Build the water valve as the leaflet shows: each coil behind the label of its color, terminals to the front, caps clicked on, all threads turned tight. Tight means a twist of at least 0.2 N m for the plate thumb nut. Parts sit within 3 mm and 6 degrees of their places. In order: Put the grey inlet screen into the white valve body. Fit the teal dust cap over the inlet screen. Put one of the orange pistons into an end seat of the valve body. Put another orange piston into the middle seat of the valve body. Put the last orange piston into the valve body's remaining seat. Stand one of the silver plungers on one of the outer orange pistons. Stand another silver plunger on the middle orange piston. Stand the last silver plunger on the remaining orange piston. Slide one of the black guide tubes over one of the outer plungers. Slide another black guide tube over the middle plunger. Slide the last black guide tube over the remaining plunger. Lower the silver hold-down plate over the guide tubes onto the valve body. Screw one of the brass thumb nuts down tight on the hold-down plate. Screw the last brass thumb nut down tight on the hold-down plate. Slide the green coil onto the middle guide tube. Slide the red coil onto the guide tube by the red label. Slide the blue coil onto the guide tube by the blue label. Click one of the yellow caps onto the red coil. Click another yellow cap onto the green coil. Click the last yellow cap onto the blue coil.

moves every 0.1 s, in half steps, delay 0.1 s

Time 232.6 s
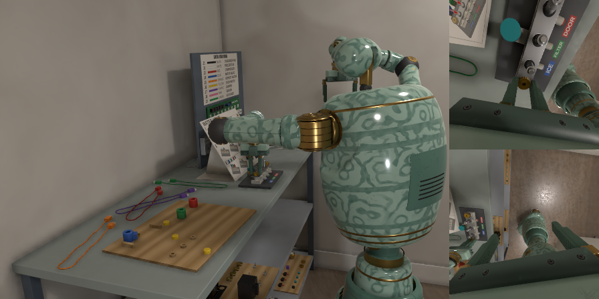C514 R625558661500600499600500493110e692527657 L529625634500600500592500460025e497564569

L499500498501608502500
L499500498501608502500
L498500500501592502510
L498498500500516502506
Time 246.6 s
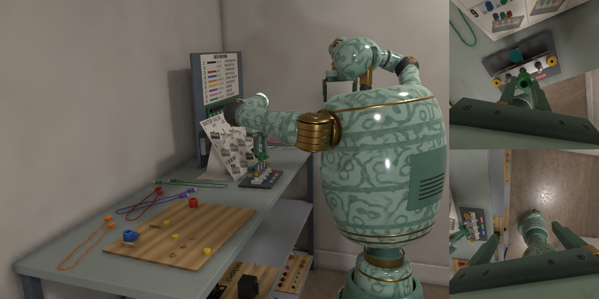C514 R625558661500600499600500493110e692527657 L537610654500600500584500554031e511552586

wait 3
L500500498
L499502496500502500500
L497506495
L499508496
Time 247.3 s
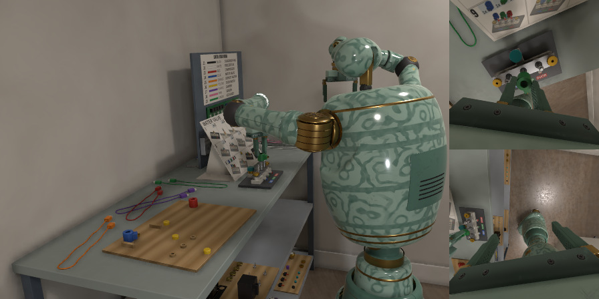C514 R625558661500600499600500493110e692527657 L536610653500600500585500553031e511552586

L500510498
L500510500
L500510500
L500510498
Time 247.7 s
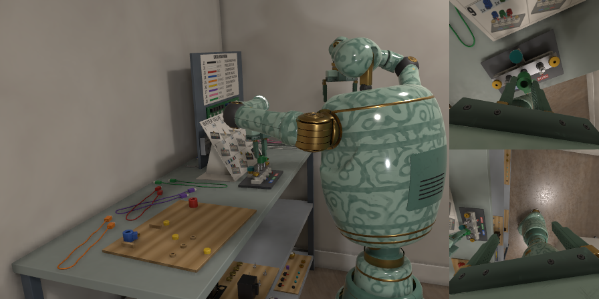C514 R625558661500600499600500493110e692527657 L536613653500600500585500553031e510554586

L502510499
L502510499
L500510500
L500510500
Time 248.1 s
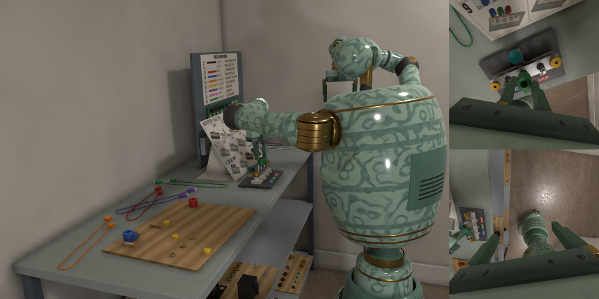C514 R625558661500600499600500493110e692527657 L537615653500600500585500553031e510555586

L500510498
L500508498
L500508500
L500510500
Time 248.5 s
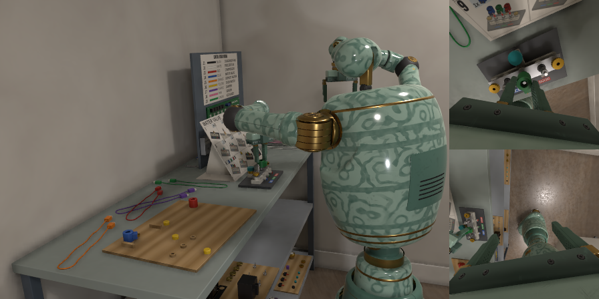C514 R625558661500600499600500493110e692527657 L536618653500600500585500553031e510557586

L500510498
L500510498
L500508498
L500506500
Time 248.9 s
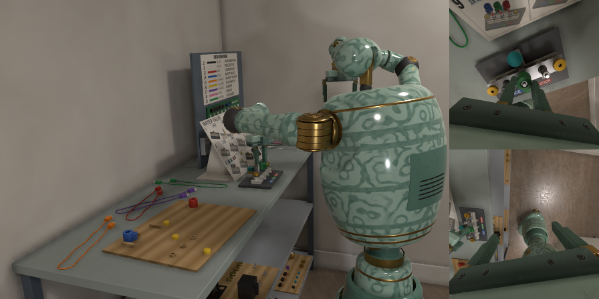C514 R625558661500600499600500493110e692527657 L536620653500600500585500553031e510558586

hold
L500500498
hold
hold
L500500500500500500510
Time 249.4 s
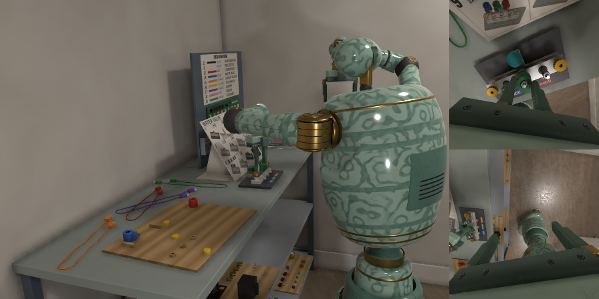C514 R625558661500600499600500493110e692527657 L536621653500600500585500553031e510559586

L500500500500500500508
hold
hold
hold
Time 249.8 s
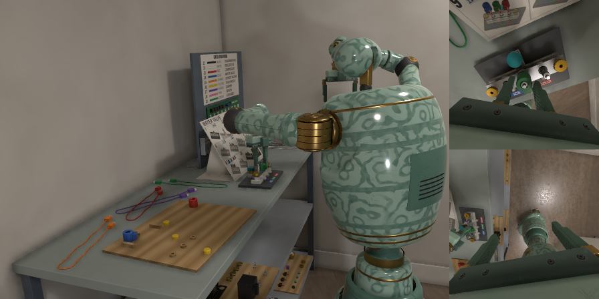C514 R625558661500600499600500493110e692527657 L536621653500600500585500553039e510559586

hold
L500478498
L497458495500498500507
L479454474500486500500
L458460453500472500500
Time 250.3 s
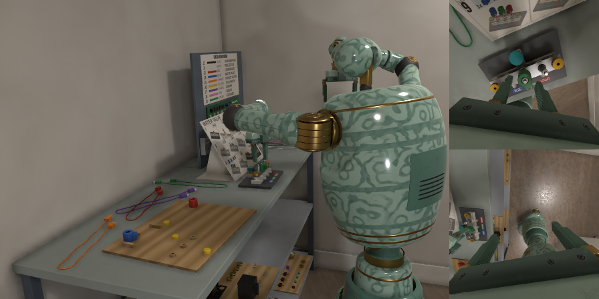C514 R625558661500600499600500493110e692527657 L536615652500600500584500554046e510556585

L441478438500466500500
L434496431498466500500
L433506428498464500500
L431510428498464500500
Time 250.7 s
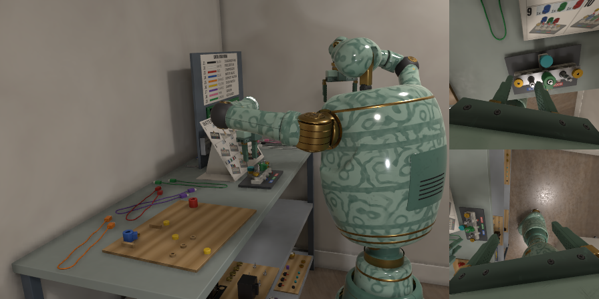C514 R625558661500600499600500493110e692527657 L523612639500600501568500573046e500551573

L431510428498464500500
L432510426498464500500
L431510428498464500500
L433510428500464500500
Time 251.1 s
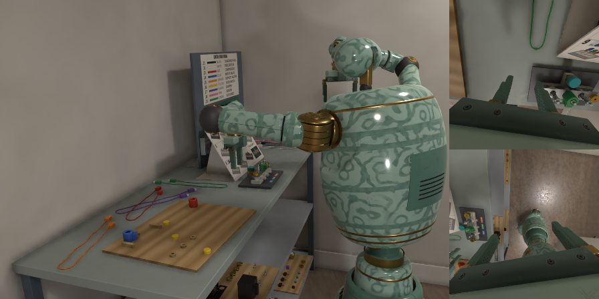C514 R625558661500600499600500493110e692527657 L508614624500600500545500589046e491551556

L433510428500464500500
L433510428498464500500
L433510428498464500500
L433510430500466500500
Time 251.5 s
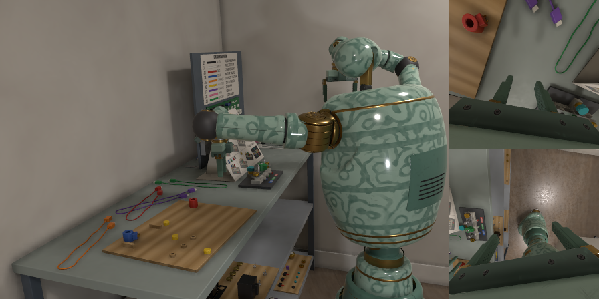C514 R625558661500600499600500493110e692527657 L493616608500600500519500598046e487553538

L433510430500466500500
L433510428498464501500
L433508428498464501500
L436508433500466500500
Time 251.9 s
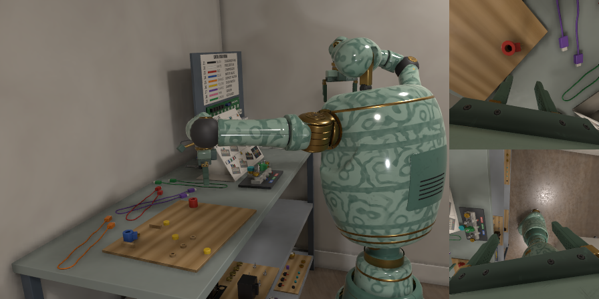C514 R625558661500600499600500493110e692527657 L478619593500600500493500600046e486556523

L449514447500472500500
L466522463500478500500
L482524481500488500500
L494520492500496502500
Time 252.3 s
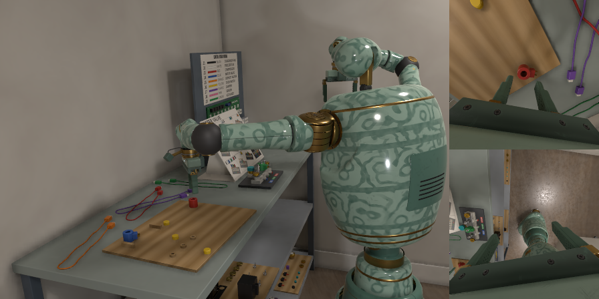C514 R625558661500600499600500493110e692527657 L468622582500600500473500596046e487558513

L500512500
hold
hold
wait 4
L499512498500502500500
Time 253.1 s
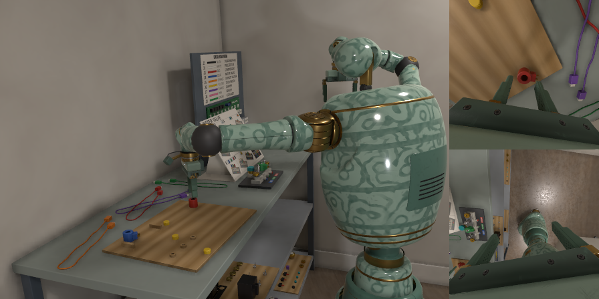C514 R625558661500600499600500493110e692527657 L468625582499600500473500596046e487559513

L497526497500506500500
L499524498
L500516498
hold
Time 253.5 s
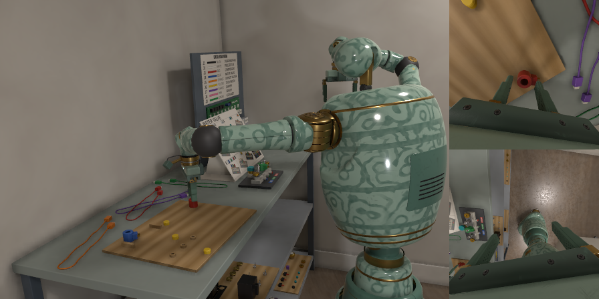C514 R625558661500600499600500493110e692527657 L467629582500600500475500597046e487560513

hold
L500500500
L500500500500500500460
L500500500500500500460
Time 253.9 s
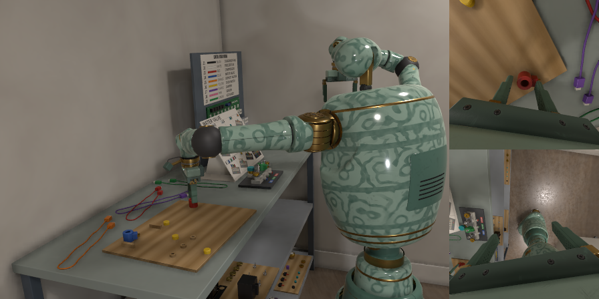C514 R625558661500600499600500493110e692527657 L467630582500600500475500597046e487560513

L500500500500500500465
hold
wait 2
L502480499500502500500
L507462504500508500500
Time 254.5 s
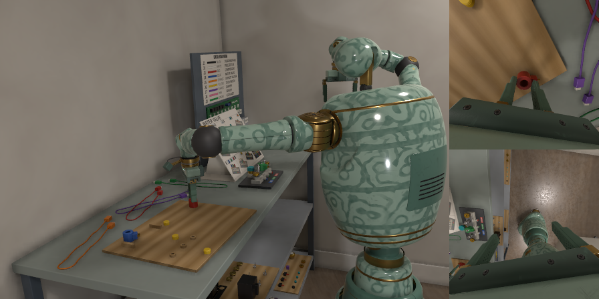C514 R625558661500600499600500493110e692527657 L467630582500600500475500597031e487560514

L528460529500528500500
L552468558498548500500e493478548
L563474573498556500500
L567476574500556500500
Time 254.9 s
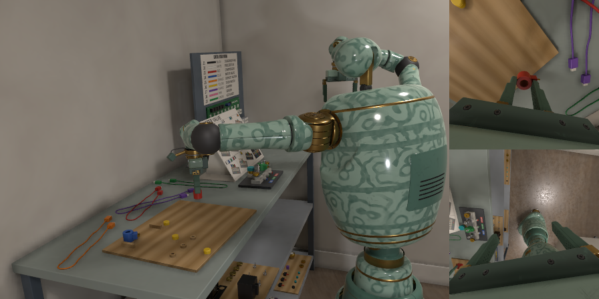C514 R625558661500600499600500493110e692527657 L473623588500600500495500600031e486558518

L567476572500556500500
L567474572502556500500
L567474572502558500500
L567472574500558500500
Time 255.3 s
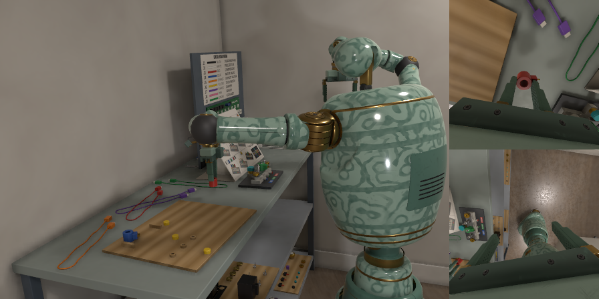C514 R625558661500600499600500493110e692527657 L487617604500600500538500593031e486554533

L567472574500556500500
L567474572500556500500
L567474572502556500500
L565474571502556500500
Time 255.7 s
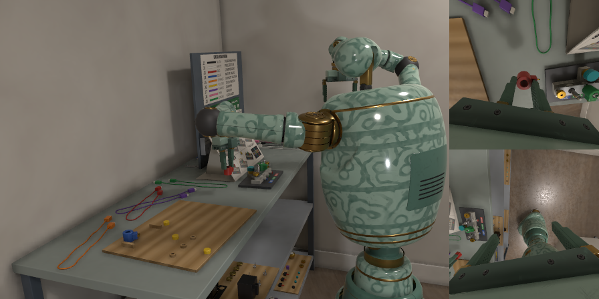C514 R625558661500600499600500493110e692527657 L502612621500600499574501568031e489552550

L565474571500556500500
L567474572500556500500
L567472574502558500500
L565472573502558500500
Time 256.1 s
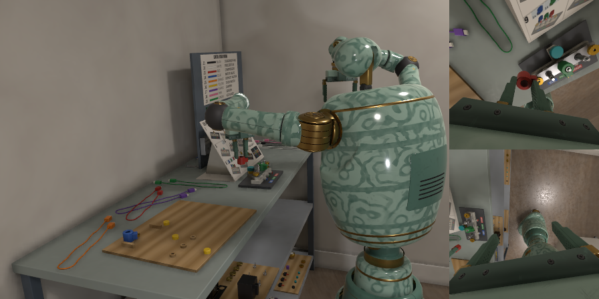C514 R625558661500600499600500493110e692527657 L516606637500600499595500531031e497551568

L565474571502556500500
L565478571502556500500
L565494571502556500500
L562512568502554500500
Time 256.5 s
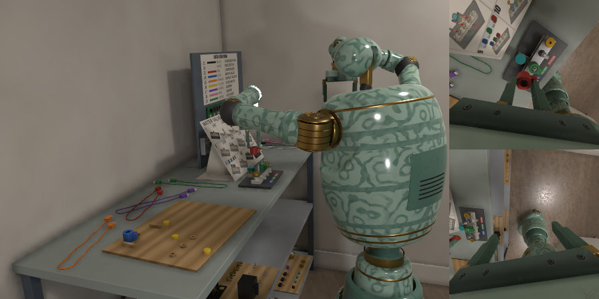C514 R625558661500600499600500493110e692527657 L531601653500600499599500487031e510551584

L542530547502544500500
L521540524502530500500
L506534508502514500500
L500522500502504500500
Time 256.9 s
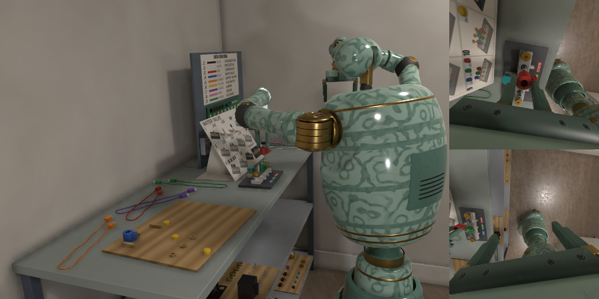C514 R625558661500600499600500493110e692527657 L541606664500600499589499455031e521557594

L498508500
hold
L500500498
L500500498
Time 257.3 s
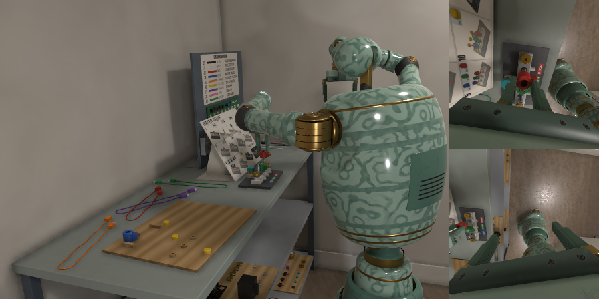C514 R625558661500600499600500493110e692527657 L541609664500600500588500453031e521559594

hold
hold
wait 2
L500502500500502500500
L498506500
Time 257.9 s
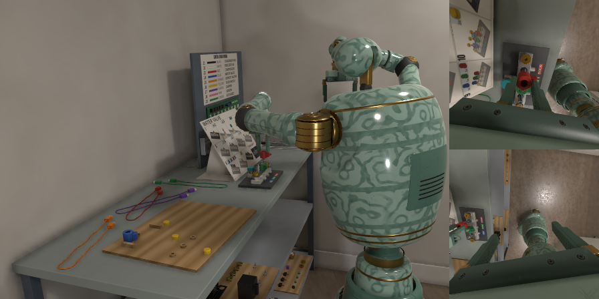C514 R625558661500600499600500493110e692527657 L541610664500600500588500453031e521559594

L498510500
L500510500
L500508498
L500508498
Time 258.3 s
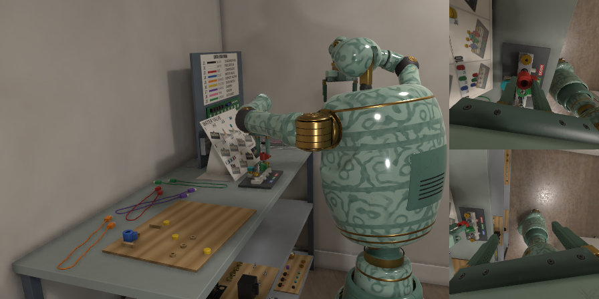C514 R625558661500600499600500493110e692527657 L540612664500600500588500452031e521560594

L500510498
L500510500
L498512500
L498510500
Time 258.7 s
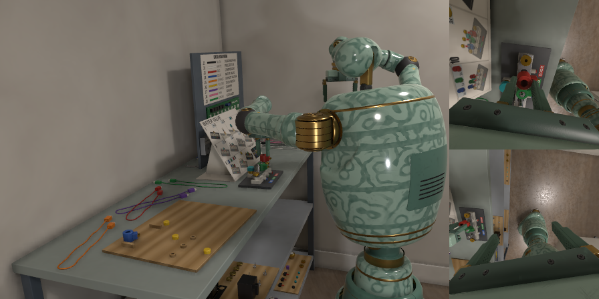C514 R625558661500600499600500493110e692527657 L541614664501600500588499452031e521562594

L498510500
L498510500
L498510500
L498510500
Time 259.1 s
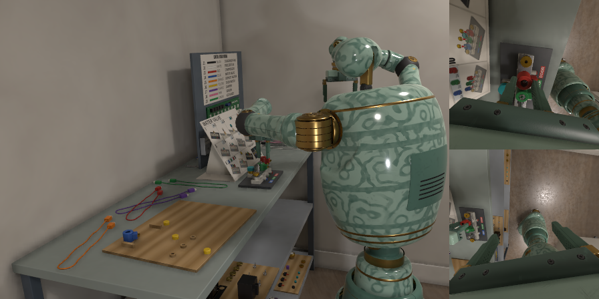C514 R625558661500600499600500493110e692527657 L541617664501600500588499452031e521563594

L498510500
L498510500
L498510500
L498508500
